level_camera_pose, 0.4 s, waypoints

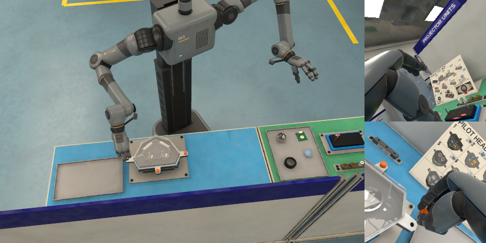R -290 1317 720, 2 100 -3, 17 -3 -98, 6, tips 16 36 123, 24 58 125, 6 60 123, -14 43 56. L 612 1215 1091, 45 62 -64, -36 79 50, 96, tips 17 11 123, 29 -103 125, 6 -105 125, -13 -40 66. Base. Camera 2322, -2 82 57, 100 2 0
R427829430502600497517497402006t500500500i500500500m500500500r500500500 L653804523545562436464579550096t500500500i500500500m500500500r500500500 B500500500

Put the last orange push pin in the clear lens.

R426835431501600497516497401000t503511496i499492497m500496498r500501500 L653804522545562436464578551096i501499500r500499499
